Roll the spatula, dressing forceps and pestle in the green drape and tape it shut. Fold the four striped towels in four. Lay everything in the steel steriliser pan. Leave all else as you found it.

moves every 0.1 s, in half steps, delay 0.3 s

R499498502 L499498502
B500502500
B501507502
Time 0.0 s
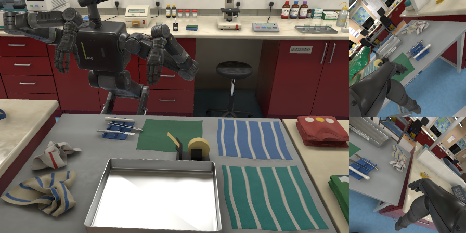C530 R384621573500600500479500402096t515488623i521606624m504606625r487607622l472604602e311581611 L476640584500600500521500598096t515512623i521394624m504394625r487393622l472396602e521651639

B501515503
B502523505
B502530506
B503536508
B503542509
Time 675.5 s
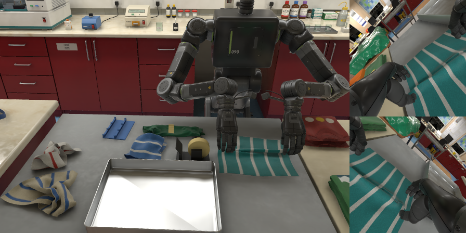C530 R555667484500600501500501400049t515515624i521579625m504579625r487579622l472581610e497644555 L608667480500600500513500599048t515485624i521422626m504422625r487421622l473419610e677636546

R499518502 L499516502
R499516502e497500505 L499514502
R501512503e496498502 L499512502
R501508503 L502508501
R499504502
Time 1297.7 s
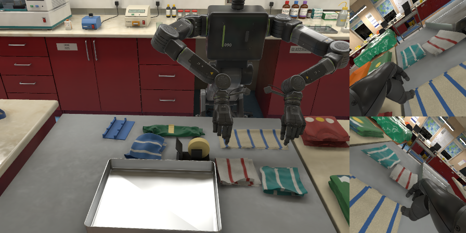C530 R553666493502599486498486401016t515525624i515569626m506543574r490540566l479539559e492585560 L610666491487598487503514599017t515475624i515431625m506456575r490459566l479461559e682605566

R500466516497500501500t500498500i500502500 L500464516498500499500
R498468515t500498500i500502500 L498468515i500498500
R498474515 L499474513498500499500t501502500
R500482512 L498480511497500501500i500499500
R499486509498500499500 L499484509t500501500
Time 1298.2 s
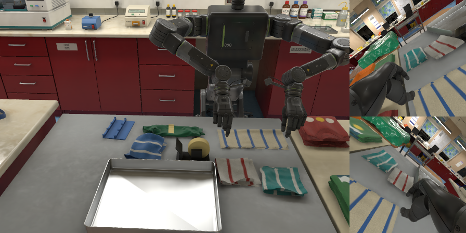C530 R553658495501599483498483401021t515522624i515572626m506543574r490540566l479539559e490580561 L611658494487598485503516599022t515478624i515428625m506456575r490459566l479461559e685602567

hold
R500494504
hold
hold
hold
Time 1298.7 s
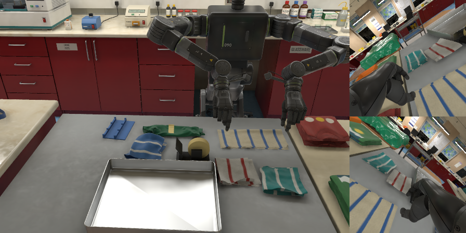C530 R553654498501598482498482402023t515521624i515573626m506543574r490540566l479539559e488578563 L611654496487598483503517598024t515480624i515427625m506456575r490459566l479461559e686600568

R497496510498500499500t501499500i500501500 L497498505501504498500t500501500i499499500
R492494518496500495500t501498500i500502500 L493498508501510498500t500503500i499497500
R486490529493498492500t500498500e472498516 L490496510501516498500i500497500
R483488538492496491500t500497500i500502500 L488496514502522497500i500498500
R479486548488496489500 L484498516502528497500t500503500i500497500e505486503
R477488556487496486500t500498500i500502500 L483500518503532495500i500498500e504482500
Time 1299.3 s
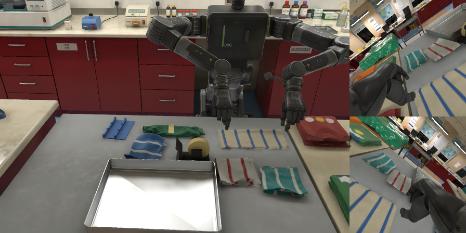C530 R553653499502598481498481402024t515520624i515574626m506543574r490540566l479539559e486578563 L610654496487598484506517598025t515481624i515425625m506456575r490459566l479461559e686600568

R477488560487496483500t500498500i500502500 L482498520503536495500t500505500i500496500
R477490560487496483500t500498500i500502500 L480498519503536495500t500502500i500498500
R478492561486496485500t500497500i500502500 L480496519502536497500t500505500i500495500
R481496561486496485500i500502500e450530547 L480498519502536497500t500502500i500498500
R484500560483494486500t500498500i500502500e454530547 L481500521503536495500t500506500i500494500
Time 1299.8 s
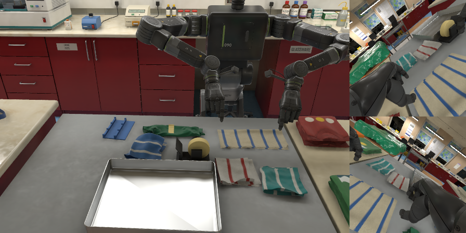C530 R548650512515595471498471404029t515516624i515577626m506543574r490540566l479539559e470582574 L606654500488599490533514594033t515486624i515420626m506456575r490459566l479461559e688596568

R486502561482494487500t500498500i500502500 L479498520503536495500t501502500i500498500
R487504562478494490500i500502500 L479500520505536496500t501506500i500494500
R488506560478494490500t500498500i500502500 L480500519505536496500t500503500i500498500
R488510560478492490500 L480500519503536495500t500506500i500494500
R488512560478492490500t500498500i500501500 L479500520500536496500t500503500i500497500
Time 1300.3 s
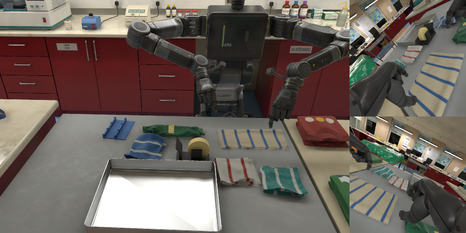C530 R544650526527587459498458409034t515513624i515580626m506543574r490540566l479539559e459590586 L601654505490599496560510580041t515491624i515415626m506456575r490459566l479461559e686593567

R490514561478492490500i500501500 L478502522499536497500t500506500i500494500
R493514561478492490500i500502500 L478504522499536497500t500503500i500497500e485502489
R494516559478494490500e483542550 L479508520499536495500t500506500i500494500
R495516557477494491500t500499500e486542548 L477508519499536495500t500504500i500497500
R497518558477494491500 L476512521499536495500t500506500i500495500
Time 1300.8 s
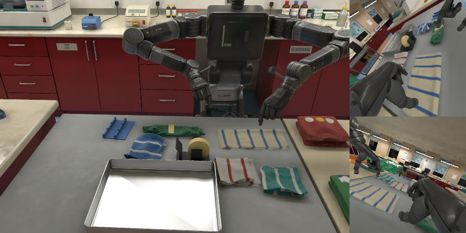C530 R541652538536577447499443418037t515511624i515582626m506543574r490540566l479539559e453599596 L596655509493600500580506560051t515498625i515408626m506456575r490459566l479461559e684593565

R501520558477492491500t500499500 L479516520499536497500
R505522556478492494500e502542529 L479518520499536497500t500505499i500495499
R508524555477494496500t500499500i500501500e503546527 L480520519499536497500
R508530555476496498500 L480522519499536495500t500505499i500495499
R510530554477494496500 L481526517499534495500
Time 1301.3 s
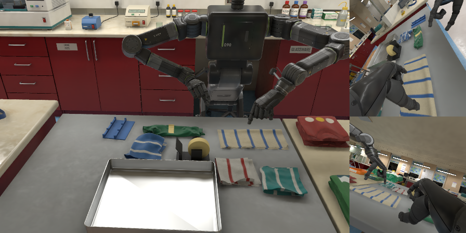C530 R540656552544562436498429430038t515510624i515584626m506543574r490540566l479539559e450609606 L591657514497600500594503533063t515506624i515400626m506456575r490459566l479461559e679595562

R512530548480494498500 L485536514499528497500
R511526541483496497500 L490542510500520500500
R508520530488498497500 L493542508500514500500
R508514523491498499500 L495534504500510500500
R505506512496498500500 L498520503
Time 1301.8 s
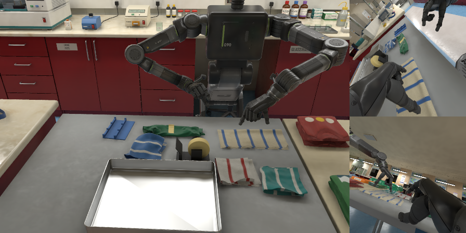C530 R542663565549548428499417444040t515509624i515584626m506543574r490540566l479539559e452620610 L586664518500600500600500505071t515512623i515396624m506456575r490459566l479461559e672601559

hold
hold
hold
hold
hold
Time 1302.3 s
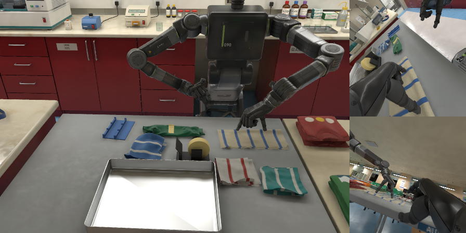C530 R543666570551543425498414450040t515509624i515584626m506543574r490540566l479539559e454625610 L584672519500600500600500497071t515512623i515396624m506456575r490459566l479461559e670606559

R503498499 L503498499
hold
R503498499
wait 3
L500500500
L500508500
L502514501
L502518501
L502516501
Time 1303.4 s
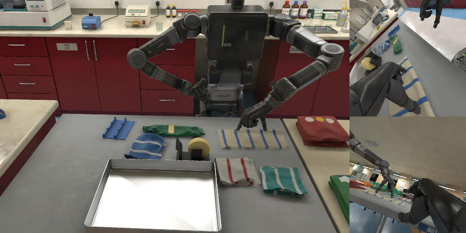C530 R544666569551543425499414450040t515509624i515584626m506543574r490540566l479539559e455625610 L585672519500600500600500497071t515512623i515396624m506456575r490459566l479461559e670606559

L502512501
L502506501
L502506501
R500500500
Li501498499
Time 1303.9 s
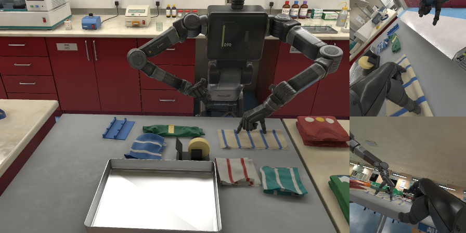C530 R544666569551543425499414450040t515509624i515584626m506543574r490540566l479539559e455625610 L585675519500600500600500497071t515512623i515396624m506456575r490459566l479461559e669608559

hold
hold
Li500497499
Li500496498
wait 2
Lt499499500i500496498
hold
Li500495498
hold
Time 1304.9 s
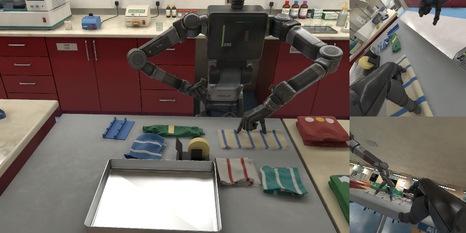C530 R543666569551543425498414450040t515509624i515584626m506543574r490540566l479539559e455625610 L585675519500600500600500497072t515513623i515396624m506456575r490459566l479461559e669609559

L501504503500498500500t500498500
L499504502500494500500
L499504502500490500500
L498502503500486500500
L498504503503482499500t501498501
L495504504504478500500t501497501
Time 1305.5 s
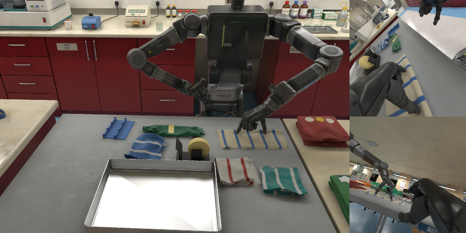C530 R543666569551543425499414450040t515509624i515584626m506543574r490540566l479539559e455625610 L584675519500600500600500500072t514512622i515394624m506456575r490459566l479461559e670608559

L495504504503476502500t502496501
L495504504502474501500
L497504505502474501500
L496504507503474502500t503498500i500498499
L496504507503474502500t503499500
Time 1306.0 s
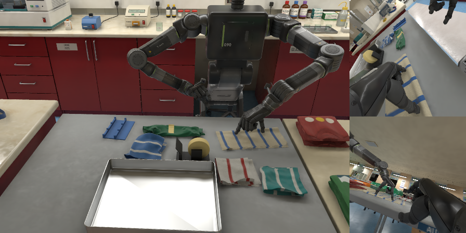C530 R543666569551543425498414450040t515509624i515584626m506543574r490540566l479539559e454625610 L583675519500600502599500514071t514511623i515394623m506456575r490459566l479461559e671607560

L494504506503474502500i500498499
L495504504502472501500
L497504505502472501500t502499501
L496504507503474502500
L497504505503474502500t502499500i500497498
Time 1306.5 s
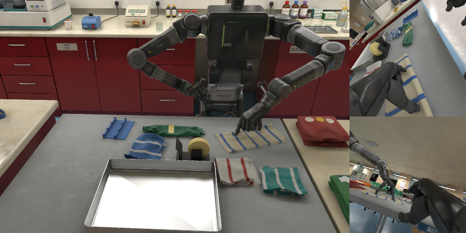C530 R543666569551543425499414450040t515509624i515584626m506543574r490540566l479539559e454625610 L582675520499600503594500535069t515509623i515395624m506456575r490459566l479461559e672605560

L496504507503474502500i500496498
L497504505502474504500
L497504505502474504500i500495497
L495504504502472501500t500498501i499495497
L494504506502472501500t500499500
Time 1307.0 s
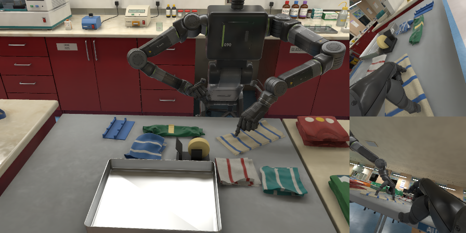C530 R543666569551543425499414450040t515509624i515584626m506543574r490540566l479539559e454625610 L580675521497600505584500555069t517509623i516395624m506456575r490459566l479461559e672605560

L494504506501472503500t501498501i499495497
L496504507502474504500i500495497
L496504507502474504500t501499500i500495497
L495504509502474504500t502498500i500495497
L493504508501474503500
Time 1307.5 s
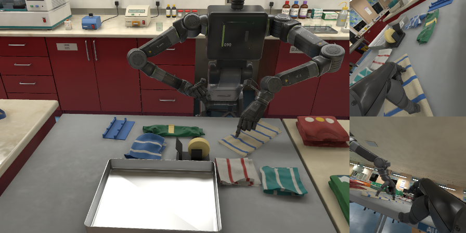C530 R543666569551543425498414450040t515509624i515584626m506543574r490540566l479539559e455625610 L579675522494600506570500572069t515509623i515394623m506456575r490459566l479461559e672608561

L493504508501474503500
L493504508501474503500
L495502509501472503500
L495504509501472503500
L492504509500474504500i500496498
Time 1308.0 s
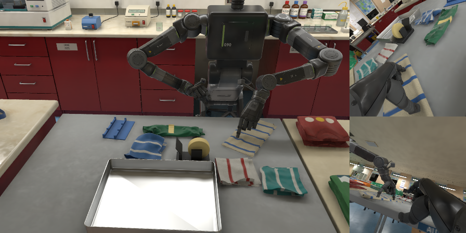C530 R543666569551543425499414450040t515509624i515584626m506543574r490540566l479539559e454625610 L577675523490599506553500585070t516509623i515392623m506456575r490459566l479461559e671613561

L492502509500474504500
L494502510501474503500
L494504510499472502500i500501500
L492504509499474502500i500502501
L491502511500474504500
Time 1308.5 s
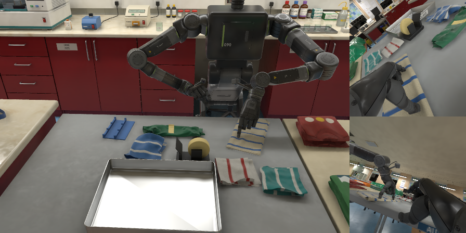C530 R543666569551543425499414450040t515509624i515584626m506543574r490540566l479539559e454625610 L575675525487599505533500594070t516509623i515392623m506456575r490459566l479461559e668618562

L494504510500476504500
L495504509499478502500
L496504507500482500500
L496504507500486500500t500499500i500501500
L500502504499492502500
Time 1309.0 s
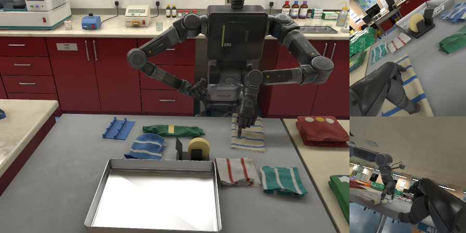C530 R543666569551543425498414450040t515509624i515584626m506543574r490540566l479539559e454625610 L573675527483599501511500599069t516508623i515394624m506456575r490459566l479461559e662623562

L501502503
hold
Li500501501
hold
hold
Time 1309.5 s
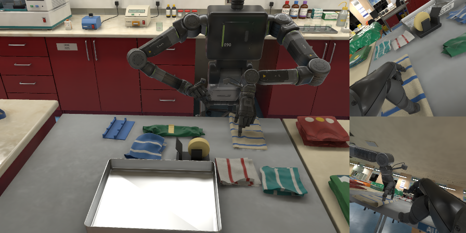C530 R543666569551543425498414450040t515509624i515584626m506543574r490540566l479539559e454625610 L572675528483598500503500600068t516508623i515394623m506456575r490459566l479461559e661625562

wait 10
Li501500500
hold
hold
hold
Li499500500
Li499501500
Li499502500
hold
Li500502501
Li500503501
Li500505501
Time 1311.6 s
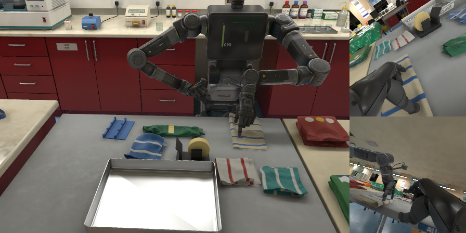C530 R543666569551543425498414450040t515509624i515584626m506543574r490540566l479539559e454625610 L572675528483598500503500600067t516508622i515395624m506456575r490459566l479461559e661625562

Li500505501
Lt501493503i500510503
R504498500 L503496502499500502500t501497502i500506502
R508500502497500501500 L502488504498500503500t500494503i500511503
R512500503 L504476505496500507500t500501499i500503500
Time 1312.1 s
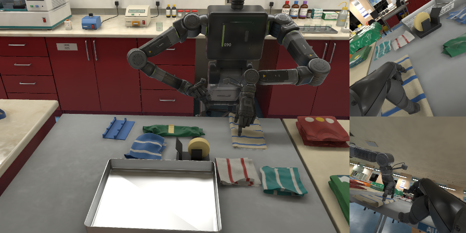C530 R543666569551543425498414450040t515509624i515584626m506543574r490540566l479539559e454625610 L572675528483598500503501600066t516508622i515399624m506456575r490459566l479461559e661625562

R515502502497500501500 L506464506494500510500t499501500i500498500
R519504504497500501500 L510462510489500512500t499504499i500492498
R522504506496500500500 L513464517486500513500t499502500
R524504507496500500500 L517470523481502512500e535500515
R525506505495500501500 L520472530480502511500t500498500e537502519
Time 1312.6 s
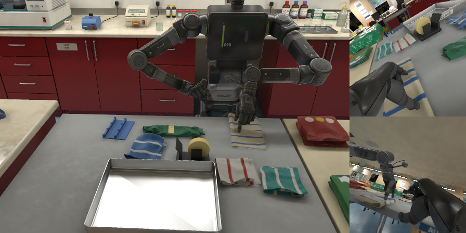C530 R545666570551542425499413451040t515509624i515584626m506543574r490540566l479539559e456627609 L572671528479598497503503600058t516505624i515408627m506456575r490459566l479461559e663624562

R525508505495500501500 L524478539480504511500t500497501i500499500e539508525
R524508507495500501500 L526480543480502511500t500493501i500505501m501500498r500500498l500500499e541512528
R524508507496500500500 L528484544480502511500t500497500i500501500m501500500r500501500l500501500
R523508504496500500500e524522486 L526486543479502513500i500502499l500500501
R523508504494500499500 L526494543480504511500t500500499i500501499r500500501l500500501
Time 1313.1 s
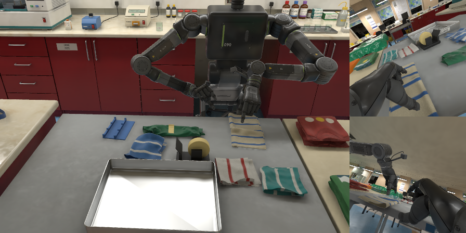C530 R550668571551539423499411455040t515509624i515584626m506543574r490540566l479539559e460632607 L576664534469594483503519598063t515506625i515400626m506456575r490459566l479461559e672625567

R523508504493500500500 L524496542480504511500i500501500
R523510504 L523500541478504510500t500501500i500501500
R523510504496500500500i500499500 L520502541477504508500t500499500
R521508503496500500500 L520504541477504508500t500494501i500507501m500500499r500500499l501500499e526518538
R522508501495500501500 L520504541477504508500t500497500i500502500m499500500r500500499
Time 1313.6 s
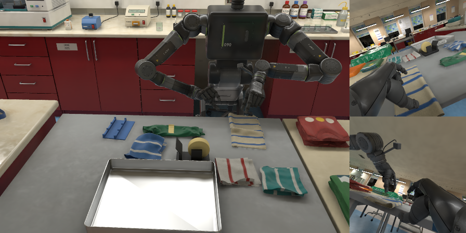C530 R556670572551535421499409459040t515509624i515584626m506543574r490540566l479539559e465638604 L582661544460586468503536593056t515502625i515404626m507456575r490460566l478461560e681629576

R523508500495500501500 L521506540477504508500t500497500i500503500r500501500
R523508497t500501500 L519506539478504506500t500499499i500501499r500500501
R524508495497500501500 L519506539478504506500t500498499i500502499l500500501
R526510492497500501500 L517506538477504508500t500499500i500501500
R527510490496500500500 L517508535477504508500t500491500i500509500m501500498r500500498l500500499e518506533
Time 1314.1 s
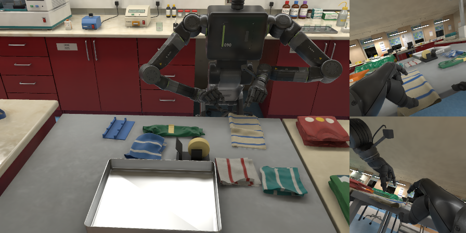C530 R562672572551531420499407463039t515509624i515584626m506543574r490540566l479539559e472644603 L587661554453574452503556583050t515498625i515409626m506456574r490460566l479461559e690634589

R527510490 L513510533477504508500t500497500i500503500m501500500r500500499l500500499
R525508489497500501500 L512510528476504505500t500496500i500504500m500500499
R521508487497500501500 L509512524476504505500t500501500i500498500m500500501r500500501l500500501
R519506483 L509514521477502503500
R516504484498500499500e518506485 L506518522476500502500t500499500i500499500
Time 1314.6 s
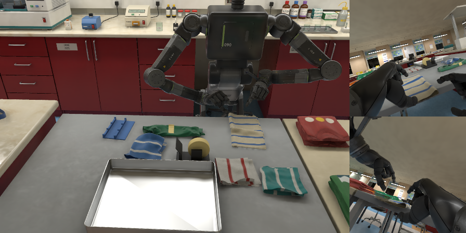C530 R568675571550529419499406466039t515510624i515584626m506543574r490540566l479539559e477648601 L591663563447561441502571571041t515492624i515416625m507456574r490460565l479461559e693637597

R512502484496500500500 L506522522477500500500t500499500
R505502484 L505526519477500500500i500501500
R501500482 L505528515477500500500t500497500i500504500
R499500481 L506530510476500502500t500499500i500501500
R499500478 L505534499477500500500t500498500i500502500e480516495
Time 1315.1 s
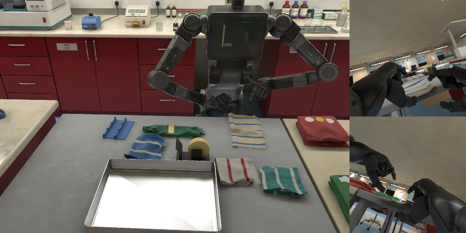C530 R572676567550527418499405468039t515510624i515584626m506543574r490540566l479539559e481650599 L593666568446548431501583556041t515491624i515415625m506456574r490460566l479461560e693640600

R500500477 L506538485477500500500i499500500
R499498474 L503534467479500500500t500497500i500504500m500500499r500500499l500500499
R499498474 L502526453484500500500t499500500i499500500m500501500r500499500l501500500
R498498476 L499512449490500501500t500501500i500499500r500499500
R499498478 L499504453496500500500r500500501
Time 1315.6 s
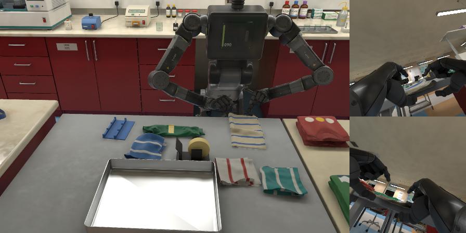C530 R573676563550526418499405469039t515510624i515584626m506543574r490540566l479539559e482649597 L594673569445532423501592538038t515489624i515417625m506456574r490460566l479461560e689644601

R498498483 L500498463
R498498487t500501500i500499500 L500496472t500499500i500501500
R500496493t500503500i500497500 L500496484503500499500t500496500i500504500r500500499
R500496496503500499500t500501500i500499500 L500496493t500499500i500501500
R501494498504500500500t500501500i500499500 L499494497504500500500t500499500i500501500
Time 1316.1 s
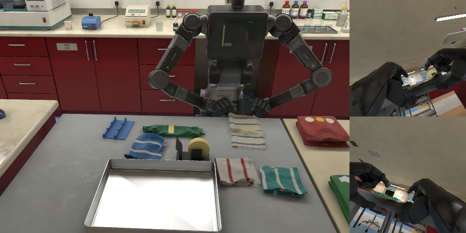C530 R572676557550526418499405469039t515510624i515584626m506543574r490540566l479539559e481648596 L595677558445526420501595530037t515489624i515417625m506457574r490460567l479461560e686645597

R498494499507500500500t500507500i500494500m500500499r500500499l500500499 L498494499507500500500t501493499i501507499m500500499r500500499l500500499
R498492499507500500500t500503500i500496500m500501500r500500501l501500500 L500492500507500500500t500497500i500504500m500499500r500500501l499500500
R500492500507500500500t500505500i500495500r500500501 L500492500509500501500t500496500i500505500r500500501
R500492500509500501500t500503500i500495500m500500501l500500501 L500492500509500501500t500497500i500504500
R500494500512500500500t500505500i500495500 L498494499510500499500t500495500i500505500l501500500
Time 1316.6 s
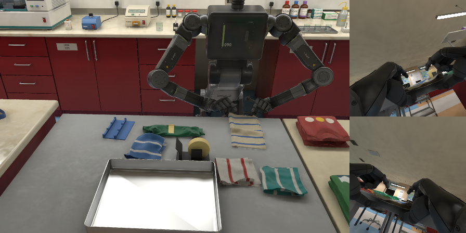C530 R572675556550529418499406467034t515513624i515580626m506543574r490540566l479539559e481647595 L595676556445528421501594533032t515486624i515421625m506457574r490460566l479461559e687644597

R498494499510500499500i500494500 L500494500510500499500i500504500
R500496500507500500500t500504500i500494500e497494494 L500496500507500500500t500496500i500504500
R500496500504500500500t500504500i500494500r500500499 L500496500505500499500t500496500i500504500
R500498500504500500500t500504500 L500498500504500500500t500496500i500504500
Rt500504500 Lt500496500e500496493
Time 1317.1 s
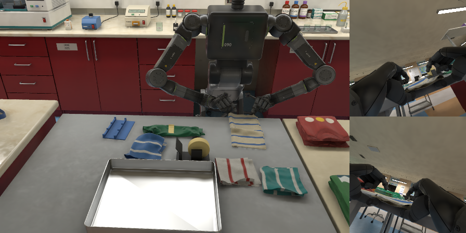C530 R572674556551535421499409459023t515520624i515572626m506543575r490540567l479539560e479646596 L595675556445535424501591541022t515479624i515429625m507456574r490460567l479461560e689642597

Rt499500500i500498500 Li500503499r500500499
Rt500505499i500493498m500500499l500500499 Lt499500500i499500500
Rt500502500i499500500 Lt500497500i500503500
Rt500502500 Lt500492498i501508498m500500498r500500498l500500498
Rl501500500 Lt500499500i500499500m499500500r500500501l500500501
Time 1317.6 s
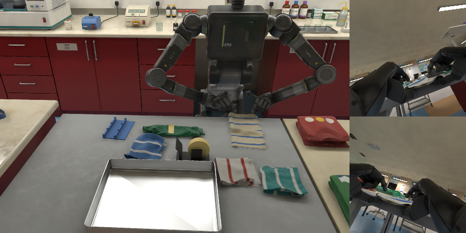C530 R572674556550537422499410457015t515525624i515566626m506543575r490540566l478539560e478645595 L595674556445537425501590543014t516474624i515434625m507456574r490460566l479461560e689641596

Rm500500501 Lr500500501l500500501
Ri500501500 L498500499m500500501l500500501
L497500498
hold
hold
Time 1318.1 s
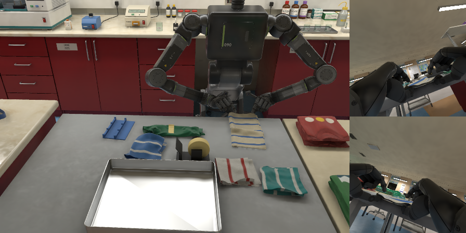C530 R572674556550537422499410457013t515527624i515566626m506544574r490540566l479539559e478645595 L595674556445537425501590543011t515471624i515435625m506456574r490460566l479461560e689641596

L500500500
hold
Rt500501500i500499500 Lt500498500
R500500500503500499500 L500498500503500499500t500494499i500504499m500500499r500500499l500500499
Rt500504500i500497500 Lt500497500i500503500m500501500r499500500l501500500
R499500502505500499500i500495499m500500499 L500498500504500500500t500498500i500501500r500500499l501500500
R499502502t500500501i500498500 L500500500505500499500t500501501i500498501r500500501l500500501
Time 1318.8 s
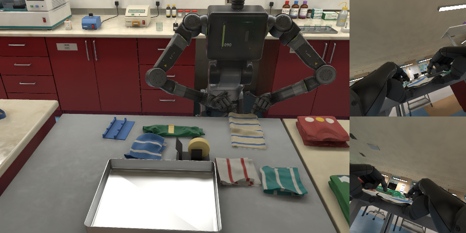C530 R572674556550537422499410456012t515527624i515566626m506544575r490540566l479539559e478645595 L594675556445537425501590544012t515471624i515434625m506456574r490460566l479461560e689641596

R499502502505498499500t500503500i501497500 L500500500505500499500t500498500i500503500r501500500
R499502502504498500500t500504499i500496499 L500498500504500500500t500496500i500504500r500500501
R497500501504500500500t500502500i500498500 L500498500504500500500i500505500r499500500
R499502502504500500500t500504500i500496500 L500500500t500496500i501504500
R499504502504500500500 L499504502504500500500t500496500i501505500
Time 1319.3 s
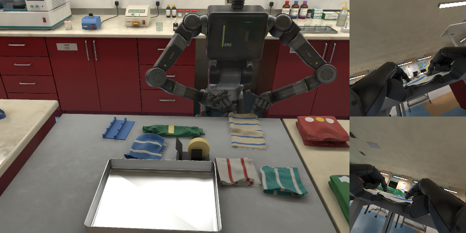C530 R572674557551540424499412453007t515531625i516561626m506544574r490540566l479539559e478645595 L594675557445540427502588547006t515468624i515437625m506457574r490460566l479461560e690641596

R501504503504500500500t500505500i501495500 L498504503504500500500t500496500i501505500l500500499
R499502502t500504500i501495500 Lt500496500i500504500r501500500
Rt500504500i501495500 L499500502t500496500i500505500
Rt500505500i501495500 L500500500t499495500i500505500
Rt500505500i501495499 Lt500494500i501506499
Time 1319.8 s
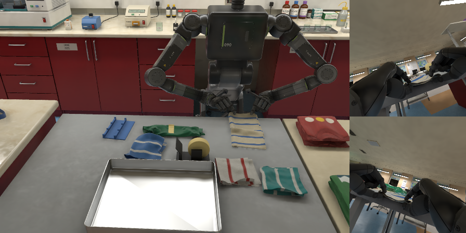C530 R572675558551543425499414450000t515537624i516556626m506544574r490540566l479539559e477644596 L594675557445543428501586550000t515462624i517444626m506457574r489460566l478461560e690641597

Rt500507499i501493498 Lt500493499i501507498
Ri500496499 Li501505499
Rt500511496i501491497m500500499r500500499l500500499 Lt501491497i502511497m500500499r500500499
Rt501516494i502485494m500500497r500500497l500500497 Lt501485494i503517494m500500497r500500497l501500497
Rt502518493i503482493 Lt501482493i503519493
Rm500500497r500500497l501500497 Lm500500497r500500497
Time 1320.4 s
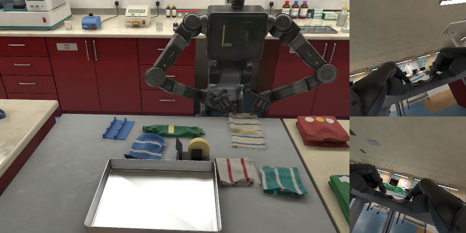C530 R572675558551543425499414450000t515539626i517553626m506544574r490540566l479539559e477644596 L594676557445543428501586550000t515460626i516445626m506457574r490460566l478461559e690641597

Rm500500497r500500497 Lm500500497r500500497l501499497
Rm500500497l501501498 Lt501481493m500500497
R500496500m500500497r500500497l500500498 L500496500501500498500m500500497r500500497
R500490500504500500500m500500497l500500498 L500490500504500500500m500500497r500500497l500500498
R500482500510500499500m500500497r500501497l500500498 L498482499509500501500m500500497l500500498
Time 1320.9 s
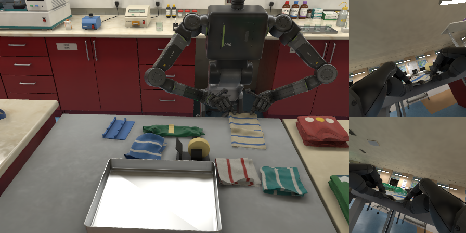C530 R572675558551543425499414450000t515539625i516552626m507544569r490540561l479539555e477644596 L594676557445543428501586550000t516461626i518448626m506457569r491460562l479460555e690641597

R500474500513500498500m500500497l500501498 L498474499512500500500m500500497r499499497
R501466498514500499500 L498466499514500499500l500499499
R501462498519500499500m500501498r499501499l500501499e486480492 L498460499519500499500m500499498
R501460498523500500500l500501499e485478489 L499458497523500500500r500499499l500499499
R501462498523500500500r500501499e487478490 L498462496523500500500m500499499l500499499
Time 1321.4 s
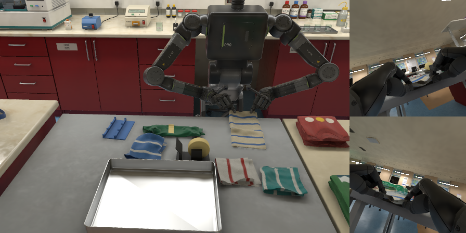C530 R572672558552547428498417444000t515539625i517552626m507544564r490541557l479540552e476643596 L594672557445547431502583555000t516461626i518448626m506457565r490460558l479460552e692639597

R500466496523500500500r500501499e489478491 L499466495523500500500m500499499r500499499
R500470493523500500500r500502499e491478488 L498468492523500500500r500498499
R498470487523500500500 L500470488523500500500
R498472483523500500500 L499472486523500500500
R498474480522500499500 L499474481522500499500
